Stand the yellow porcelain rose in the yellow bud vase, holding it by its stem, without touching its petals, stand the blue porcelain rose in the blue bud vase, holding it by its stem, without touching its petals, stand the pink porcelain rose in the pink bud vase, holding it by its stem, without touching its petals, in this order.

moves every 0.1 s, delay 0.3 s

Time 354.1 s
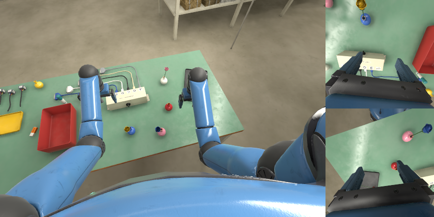C561 R535685359500600500402500482094e546649283 L420685362500600500402500482094e435638284 E490560

hold
B500501499
B498504497
B496508494
R499499499 B495512491
B494515488
B492519484
B490523481
B489527479
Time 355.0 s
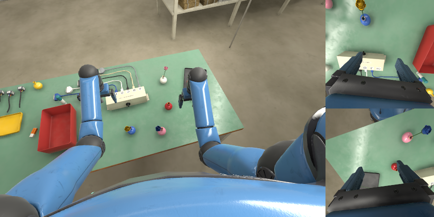C561 R535685358500600500402500482094e545649282 L419685361500600500402500482094e434638284 E490560

B488529477
B487532474
B485536471
B484539468
B483541467
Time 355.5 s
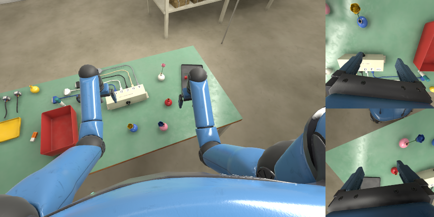C561 R535685359500600500402500482094e546649283 L419685362500600500402500482094e434638284 E490560

B483543466
B482546463
B481548461
B480549461
B480550460
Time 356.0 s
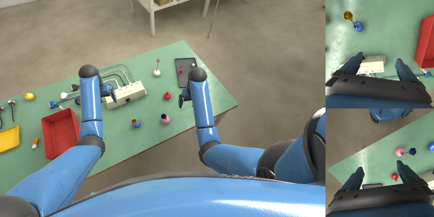C561 R535685359500600500402500482094e546649283 L420685362500600500402500482094e434638284 E490560

B480551459
B479552458
B479552458
B479553458
B480553458
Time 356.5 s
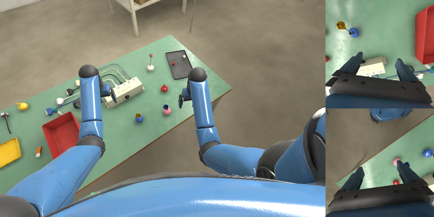C561 R535685359500600500402500482094e546649283 L420685362500600500402500482094e434638284 E490560

B480552458
B480551459
B480550460
B480548461
B481547462
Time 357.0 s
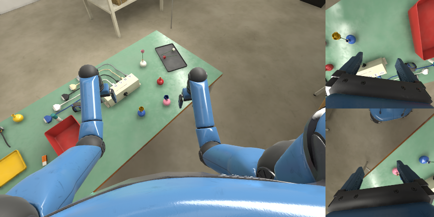C561 R535685359500600500402500482094e546649283 L420685362500600500402500482094e435638285 E490560

B482545464
B483543466
B483540467
B484538469
B486535472
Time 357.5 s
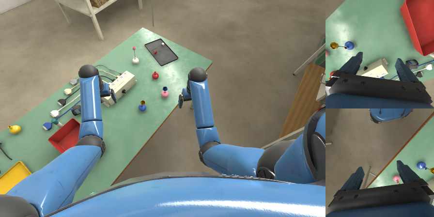C561 R535685359500600500402500482094e545649281 L420685362500600500402500482094e433638284 E490560

B487532474
B488529477
B489526480
B491522482
B492518485
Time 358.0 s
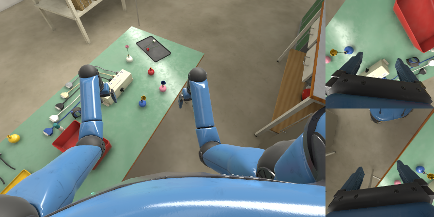C561 R535685359500600500402500482094e546649283 L420685362500600500402500482094e435638285 E490560

B494514488
B495511491
B497507494
hold
hold
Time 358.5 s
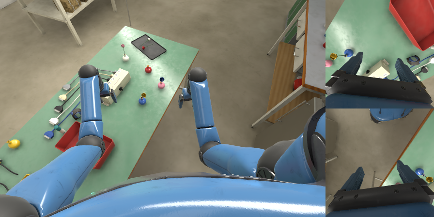C561 R535685359500600500402500482094e546649283 L420685362500600500402500482094e435638284 E490560

hold
hold
hold
hold
hold
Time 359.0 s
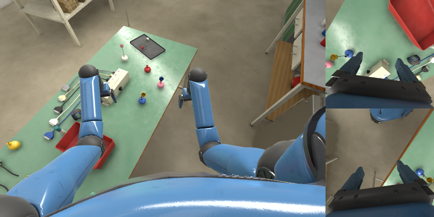C561 R535685359500600500402500482094e546649283 L420685362500600500402500482094e435638284 E490560

E513496
E540488
E574479
E604470
E621465
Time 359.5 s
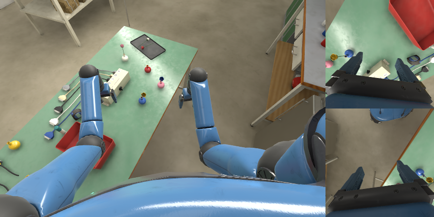C561 R536685359500600500402500482094e546649283 L420685362500600500402500482094e435638284 E490560

E623464
E607469
E577478
hold
hold
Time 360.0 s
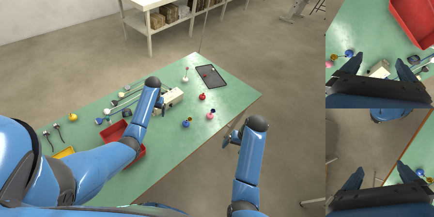C552 R595688320500600500406500534094e566652250 L497688382500600500406500534094e470641308 E521551

hold
hold
hold
hold
hold
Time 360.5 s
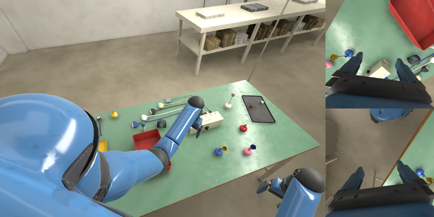C547 R616689291500600500419500558094e568653231 L538689376500600500418500558094e492643312 E536547

R498499501502502501500 L503501498499499498500
R496499502503505502497 L507502497497497496497
R494498503505508504500 L511503495495495494500
R492496505507511506495 L515503494493493493494
R490495506508512507500 L518503493492491491500
R489494506509513508500 L519502492491491490500
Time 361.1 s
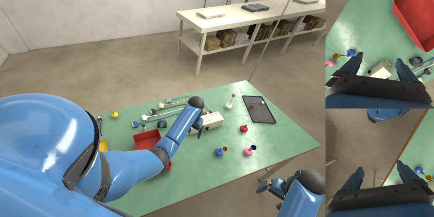C547 R615689292498600503422496562094e568654230 L540690376504600497417505555094e492643312 E536547

R489492506509513508500 L518501491491491491500
R489492506508513509496 L518499492490490491496
R489491506508513509500 L517498492490490491500
R489490505507513510500 L517497493490490492497
R489489505507512510500 L517496493489491492500
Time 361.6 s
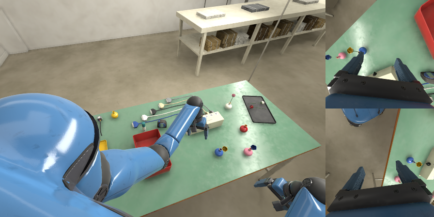C547 R609686295487597521441476577085e567655226 L550692371522596483412527538084e493641315 E536547

R489487505507512510496 L516495494489491492500
R488486504507512511500 L516494495489490493500
R488486504506512512500 L515493495489490493496
R488485503506511512500 L514492495489491493500
R489483503506511513495 L513491496489491494500
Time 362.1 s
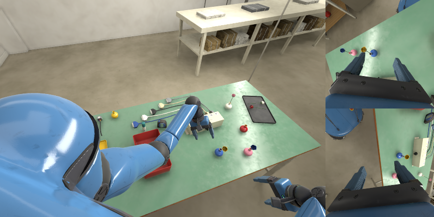C547 R603680298476589538467456583081e565656223 L559690368540587470412546514081e493639317 E536547

R489483503506511513500 L513490496488491494500
R488483502505510513500 L513489497488491494496
R488482501505509514500 L513489498488491494500
R488480501505509514496 L512488499488491494500
R488479500504509515500 L511488499487491495500
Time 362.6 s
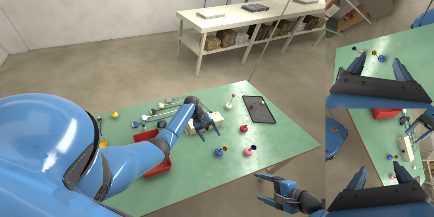C547 R597672300467579552495443582076e563657219 L566685366555575462417555490077e493637320 E536547

R488478499504508515500 L510487500487492495495
R489478499504507515500 L509487501487492495500
R488477498504507516495 L509486502487492495500
R488477497504507516500 L509486503487492495500
R488476496503506516500 L508486503487492495496
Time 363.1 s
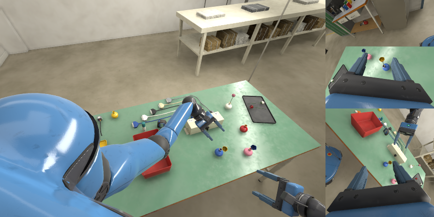C547 R590659300457562566527440575072e560657216 L573678365570557456428558461068e493636322 E536547

R488475495503505517500 L507485504487492495500
R488475494503505517496 L507484505487492495500
R488474494503504517500 L506485506486493496500
R488474493502503517500 L505485506486493496497
R489475492502502517500 L505485507487493495500
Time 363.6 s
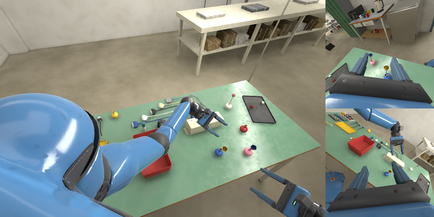C547 R584646298449543574554449567063e557658212 L578670367581538456441551437064e493634324 E536547

R489476492502501515497 L504488506488494496500
R492482493501501512500 L502490505491496497500
R495488495501500508500 L501494503494498498500
R497493498501500504500 L501497502497499499500
hold
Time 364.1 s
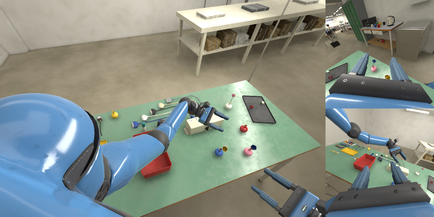C547 R577633294442524578570465562060e554658210 L581663371588521459453537420061e492633326 E536547

L500499500
hold
hold
R500503499 L500503499
R500507499e500507500 L500507499e500508499
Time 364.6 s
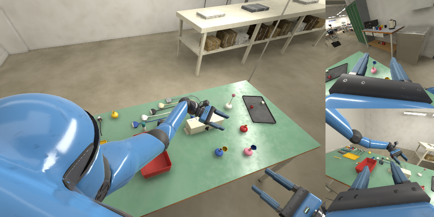C547 R577631293441520579572469562060e552658209 L581662372589518459455534418061e492632327 E536547

R500512500e501514501 L500511500e499515499
R500516500e501518501 L500516500e499520499
R500520500e500520500 L500520500e500520500
R500524500e499521499 L500525500e500520501
R499526500e498521499 L500526500e501519502
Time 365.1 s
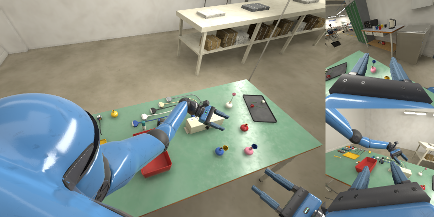C547 R577631293441520579572469562060e553658209 L581662372589518459455534418061e493632327 E536547

R499523500e499521499 L500523500e500520501
R500522500e500521500 L500522500e500521500
R500521500e500521500 L500521500e500522500
R500521500e500521500 L500521500e500522499
R500521500e500521500 L500521500e500522499
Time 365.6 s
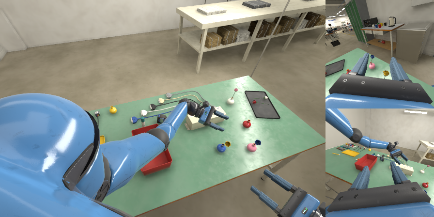C547 R576632293441520578572469562060e552658208 L581663371589518459455534418061e493632327 E536547

R500521499e500521500 L500521500e500522499
R500520499e501521500 L500520500e499522499
R500520500e501521500 L500520500e499522499
R500520500e501521500 L499521500e500522499
R500521500e500521500 L500521500e500522499
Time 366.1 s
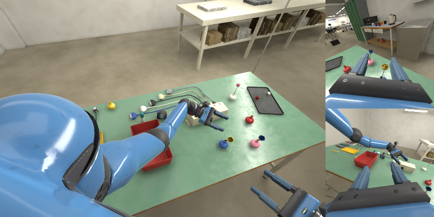C547 R577632293441520579572469562060e552657208 L581664372589518459455534418061e493630327 E536547

R499522500e500521500 L500522500e500521500
R499521500e500521500 L500521500e500522499
R500521500e500521500 L500520500e499522499
R500520500e501521500 L500520500e500522499
R500521499e500521500 L500522500e500522500
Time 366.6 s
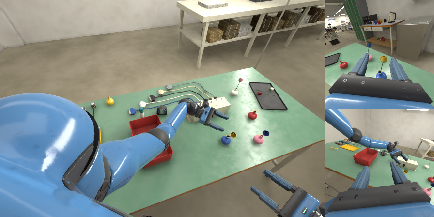C547 R576632293441520578572469562060e552657208 L581664372589518459455534418061e493630327 E536547

R500521499e500521500 L500521500e500522499
R500520500e501521500 L500519500e499522499
R500517500e502521502 L500517499e499523498
R500512500e503518502 L500513499e499520498
R500507500e502510501 L500507500e499512499
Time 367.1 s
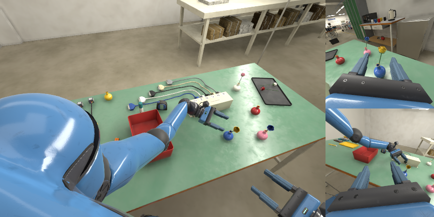C547 R577632293441520579572469562060e552657208 L581663372589518459455534418061e493631327 E536547

Le500503500
hold
hold
hold
L506502498
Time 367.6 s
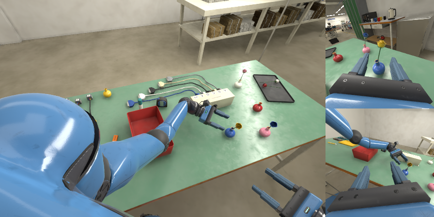C547 R577630293441520579572469562060e553658209 L581661372589518459455534418061e492632327 E536547

L512503495500499500496
L517504492
L519505491500500499488
L518504492
L516503493500500500495
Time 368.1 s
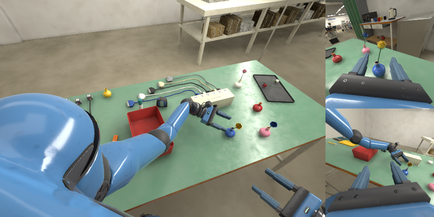C547 R577630293441520579572469562060e553658209 L585662370590518460456534417061e494632326 E536547

L513502494
L510502495
L505501497
hold
L500500500
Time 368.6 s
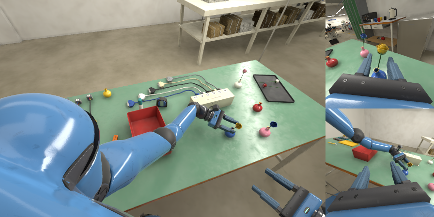C547 R577630293441520579572469562060e553658209 L593664366590518459456535417044e499629326 E536547

hold
L500500500500500500460
L500500500500500500460
L500500500500500500460
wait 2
L500500500500500500470
hold
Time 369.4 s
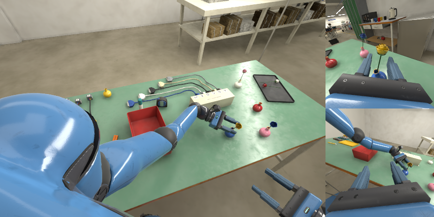C547 R577630293441520579572469562060e553658209 L594665366590518459456535417044e500628327 E536547

hold
hold
hold
hold
hold
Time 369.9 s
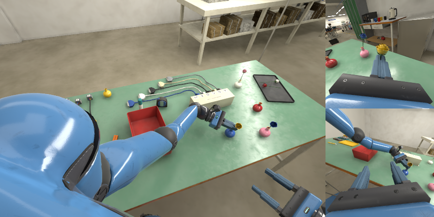C547 R577630293441520579572469562060e553658209 L594665366590518459456535417002e500628327 E536547

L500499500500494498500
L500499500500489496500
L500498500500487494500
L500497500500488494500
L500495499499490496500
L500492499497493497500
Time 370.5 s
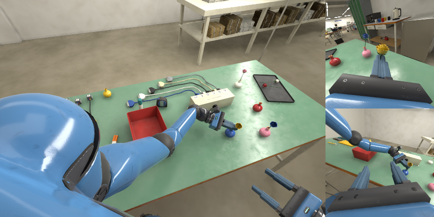C547 R577631293441520578572469562060e553658209 L594665366593515467463536414002e497634321 E536547

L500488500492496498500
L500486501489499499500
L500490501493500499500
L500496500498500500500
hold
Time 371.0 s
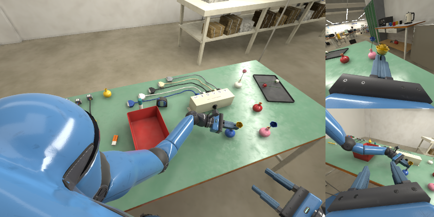C547 R577630293441520579572469562060e553658209 L595661366598507482480533408003e492643312 E536547

hold
L499494500497500500500
L499488500493500500500
L500483503490500500500
L500480505489500500500
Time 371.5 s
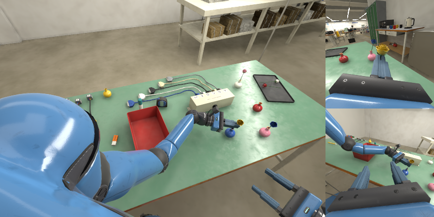C547 R577630293441520579572469562060e553658209 L595659366598506482481527406002e492643312 E536547

L499475504493497499500
L496474502497493499500
L485476506498488499500
L473480513499484500500
L462484520499483499500
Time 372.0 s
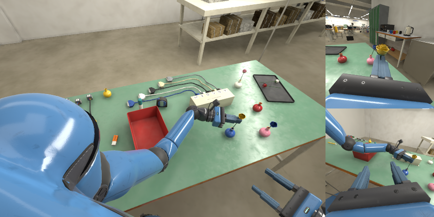C547 R577631293441520579572469562060e553658209 L594649368598503483482512402002e491643312 E536547

L455486523499483499500
L451490525499485499500
L451492525499486499500
L451494525499487499500
L451495524499489500500
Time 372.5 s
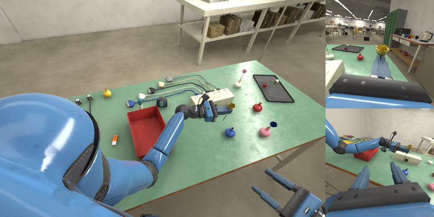C547 R577630293441520578572469562060e553658209 L581639375600502507507510401002e481651301 E536547

L451496524499489500500
L450497524499489499500
L450497524499490499500
L450498524499490500500
L450498525500490500500
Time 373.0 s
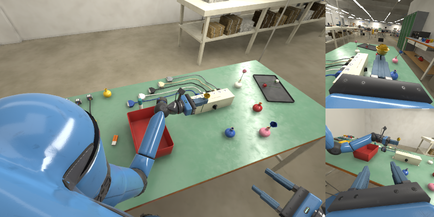C547 R577630293441520579572469562060e553658209 L553635388595502532531508405002e471654296 E536547

L450498524500490500500
L450498524499490500500
L450498524499490500500
L450499524499490500500
L450500524499490499500
